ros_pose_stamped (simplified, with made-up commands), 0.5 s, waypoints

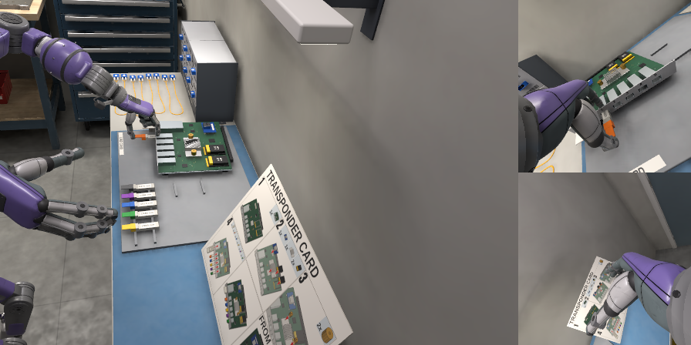R 421 -356 414, 86 43 -27, 35 -89 -30, 96, tips 15 -12 123, 21 106 124, 4 106 125, -13 107 122. L 520 319 51, 12 0 -99, -99 4 -12, 41, tips 15 -7 124, 15 -83 126, 7 -43 74, -10 -40 66. Base. Camera 487 -845 815, 28 74 -61, 96 -27 11
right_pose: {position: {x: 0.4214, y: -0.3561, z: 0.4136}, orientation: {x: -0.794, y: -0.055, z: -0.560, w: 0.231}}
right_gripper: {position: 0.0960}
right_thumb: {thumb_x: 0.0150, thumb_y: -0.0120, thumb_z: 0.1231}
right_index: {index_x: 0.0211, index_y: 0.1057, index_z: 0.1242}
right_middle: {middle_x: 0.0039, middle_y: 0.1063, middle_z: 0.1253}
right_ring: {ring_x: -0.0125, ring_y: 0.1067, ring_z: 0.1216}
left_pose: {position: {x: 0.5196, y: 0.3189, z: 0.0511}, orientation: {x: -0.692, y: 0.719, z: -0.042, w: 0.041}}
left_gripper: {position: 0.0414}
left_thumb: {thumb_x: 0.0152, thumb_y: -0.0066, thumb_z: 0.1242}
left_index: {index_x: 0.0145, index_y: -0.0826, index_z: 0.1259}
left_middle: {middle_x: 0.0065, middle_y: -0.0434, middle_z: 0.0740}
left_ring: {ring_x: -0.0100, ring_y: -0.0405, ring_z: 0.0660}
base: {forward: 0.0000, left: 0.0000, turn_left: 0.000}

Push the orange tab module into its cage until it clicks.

right_pose: {position: {x: 0.4213, y: -0.3559, z: 0.4137}, orientation: {x: -0.794, y: -0.055, z: -0.560, w: 0.231}}
left_pose: {position: {x: 0.5175, y: 0.3197, z: 0.0490}, orientation: {x: -0.693, y: 0.719, z: -0.036, w: 0.036}}
left_gripper: {position: 0.0262}
left_thumb: {thumb_x: 0.0162, thumb_y: -0.0445, thumb_z: 0.1174}
left_index: {index_x: 0.0182, index_y: -0.0500, index_z: 0.1184}
left_middle: {middle_x: 0.0065, middle_y: -0.0435, middle_z: 0.0742}
left_ring: {ring_x: -0.0100, ring_y: -0.0406, ring_z: 0.0664}
base: {forward: 0.0002, left: -0.0001, turn_left: 0.000}
